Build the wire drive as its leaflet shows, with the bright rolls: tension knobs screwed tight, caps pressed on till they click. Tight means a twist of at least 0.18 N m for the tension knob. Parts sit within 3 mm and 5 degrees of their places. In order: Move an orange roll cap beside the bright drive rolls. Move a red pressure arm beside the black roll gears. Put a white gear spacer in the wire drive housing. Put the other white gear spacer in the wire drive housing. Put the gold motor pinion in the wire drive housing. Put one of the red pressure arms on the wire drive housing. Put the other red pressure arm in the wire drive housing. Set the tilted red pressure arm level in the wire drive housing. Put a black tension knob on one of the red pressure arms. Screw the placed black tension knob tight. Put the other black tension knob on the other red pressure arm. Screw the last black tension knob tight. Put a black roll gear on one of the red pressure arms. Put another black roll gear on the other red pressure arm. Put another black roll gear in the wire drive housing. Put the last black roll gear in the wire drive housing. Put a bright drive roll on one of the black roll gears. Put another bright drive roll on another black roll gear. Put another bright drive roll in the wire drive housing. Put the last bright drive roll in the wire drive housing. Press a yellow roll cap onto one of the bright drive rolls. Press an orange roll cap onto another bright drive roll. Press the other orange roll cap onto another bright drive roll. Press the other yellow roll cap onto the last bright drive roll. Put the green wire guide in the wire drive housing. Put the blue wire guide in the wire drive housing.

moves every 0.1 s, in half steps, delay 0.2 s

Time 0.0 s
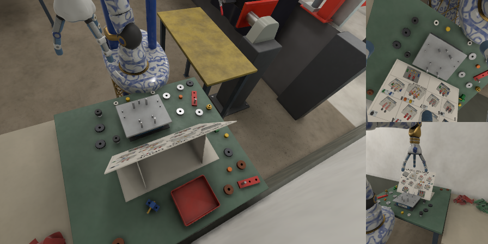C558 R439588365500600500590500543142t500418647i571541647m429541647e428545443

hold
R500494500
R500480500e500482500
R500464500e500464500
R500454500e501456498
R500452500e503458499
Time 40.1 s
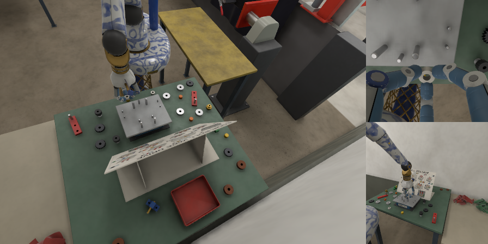C558 R458650367499600499400500506016t500484645i514508645m486508646e453534430

R505512496
hold
hold
hold
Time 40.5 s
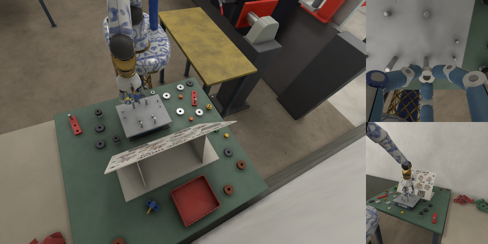C558 R461652366500600500400500507016t500484645i514508645m486508646e453535428

hold
R501504503
R501508505
R501512503
R500516500
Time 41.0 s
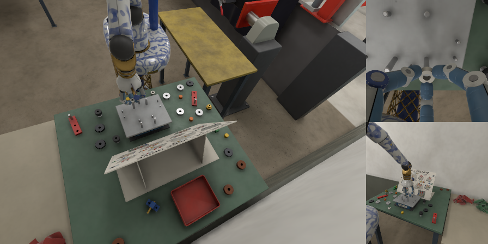C558 R461652366500600500400500507016t500484645i514508645m486508646e453535428

R500524500
R500532500
R501536498i489492494m513494494
R501534498
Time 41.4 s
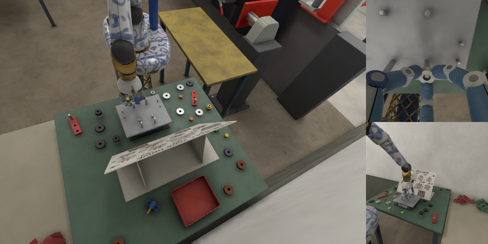C558 R461657366500600500400500507016t500484645i514508645m486508646e454536426

R502528501
R501520498t500507497i491494495m511495495
R501514498t500502499i497498498m504498498
R501508498t500499500i500501500m499500500
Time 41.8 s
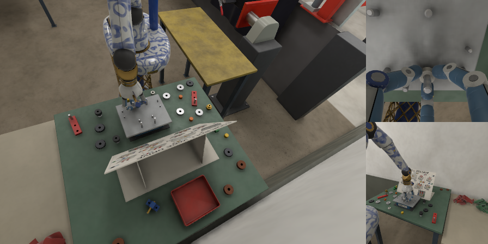C558 R461664366500600500400500507016t500484645i514508646m486509646e454539421

Rt500498500i501500500m499500500
Rt500498500i502500500m499500500
R500500500
hold
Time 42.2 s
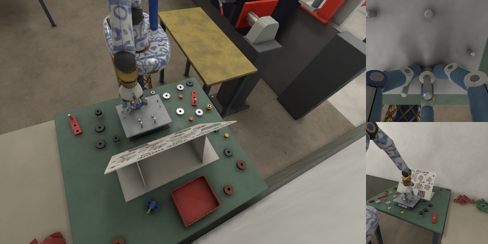C558 R461665366500600500400500507020t500482646i515510646m484509647e455540420

Rm499500499
hold
R500490500
R500478500t500498500i502502500m498501500
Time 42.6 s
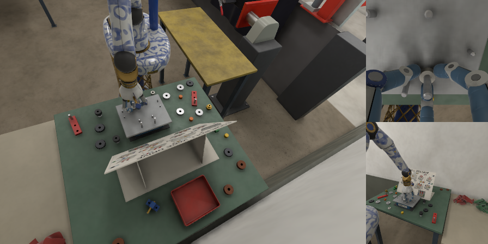C558 R461665366500600500400500507022t500481646i516509646m483510646e455540420

R501458503t500493500i506504500m494504500
R501444505t500493501i506504501m494504501
R506442513
R513454526t500497501i503501501
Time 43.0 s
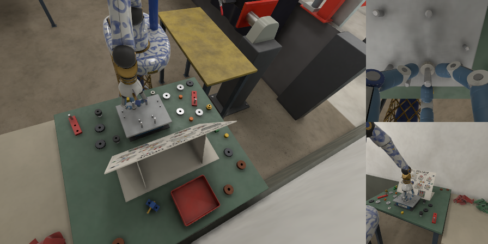C558 R461659366500600500400500507030t500477646i519512646m480512646e454538423

R524476546
R532498565
R538520573
R541534577
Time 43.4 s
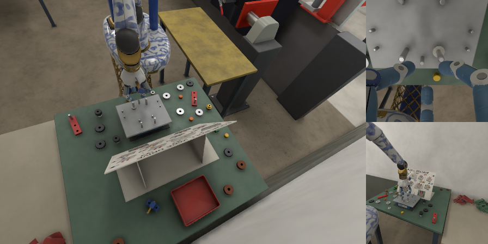C558 R466651376500600499400500507037t500473647i523513647m477514647e455532436

R539542576
R537544572
R531540562501498498500
R525534549
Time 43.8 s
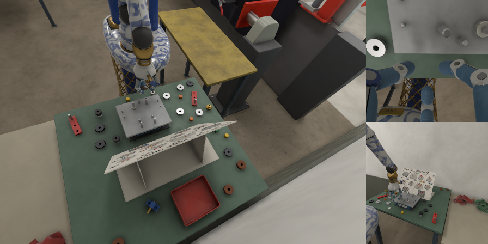C558 R473658390499600500400500507038t500473647i523513647m477514647e457531439

R516524532
R511514518
R504506509
hold
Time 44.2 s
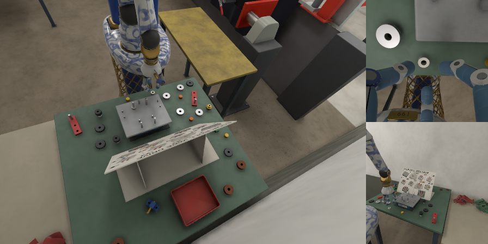C558 R478665400500600500400500507038t500473647i523513647m477514647e460532438

hold
hold
R500512500
R502526501
R501538503
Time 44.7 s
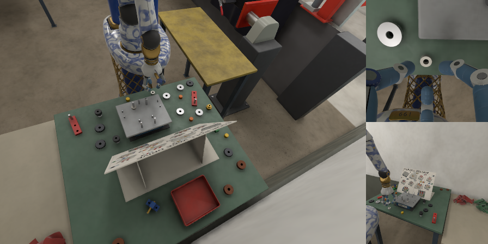C558 R479665400500600500400500507038t500473647i523513647m477514647e460532438

R501542503
R502538501
R500530500t500503500i497499500m502498500
R500522500t500505500i495497500m504497500
